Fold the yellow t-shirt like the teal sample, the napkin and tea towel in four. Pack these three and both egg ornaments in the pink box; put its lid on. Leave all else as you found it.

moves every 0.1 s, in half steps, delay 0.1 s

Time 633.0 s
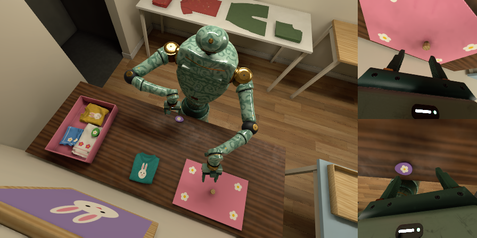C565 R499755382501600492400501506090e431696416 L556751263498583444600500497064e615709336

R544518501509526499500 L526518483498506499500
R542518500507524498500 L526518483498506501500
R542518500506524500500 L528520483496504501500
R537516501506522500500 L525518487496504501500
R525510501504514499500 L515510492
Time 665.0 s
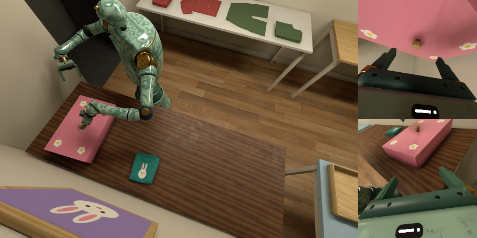C565 R300746452540541418410500456108e321719555 L349738357435576495505498400104e457707358

R493488517 L567476508498486514503
R493486517 L575478508498486514500
R492486519 L581480510500486515500
R492484519 L586482512500486515500
R492486519 L591484511497486516503
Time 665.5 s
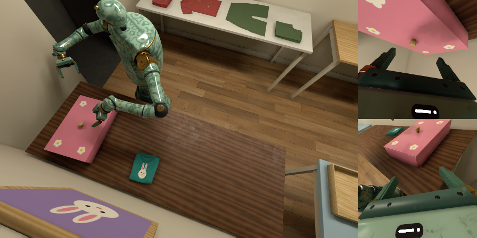C565 R298743457540541418410500456108e321717558 L370731359426565484520498402107e480700359

R490484518 L596488513497484516500
R490484518 L596490515498486514500
R494490513 L562494510
L522498505
hold
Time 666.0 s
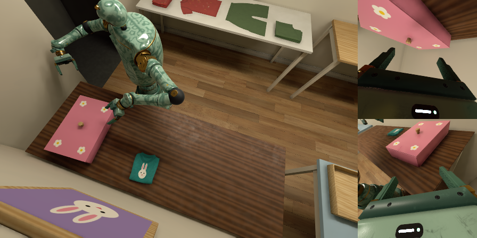C565 R296739461540541418410500456108e321715561 L390729362421556474530499405110e502677368

hold
hold
hold
L501500498
hold
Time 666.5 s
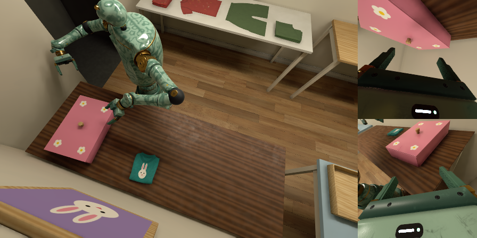C565 R296740461540541418410500456108e321715561 L390729362421556475530499405110e502677368

hold
hold
hold
hold
hold
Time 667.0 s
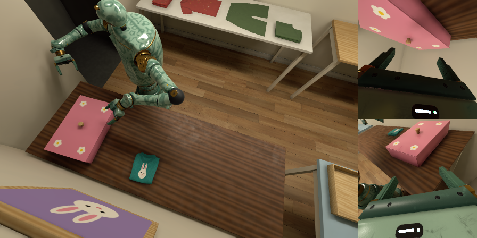C565 R296740461540541418410500456108e321715561 L390729362421556475530499405110e502677368

hold
hold
hold
hold
hold
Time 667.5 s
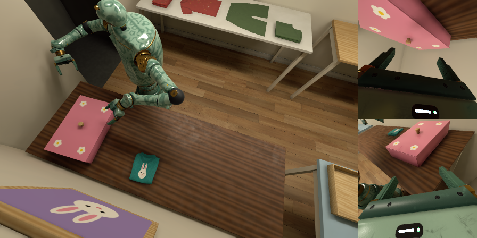C565 R296740461540541418410500456108e321715561 L390729362421556475530499405110e502677368

done
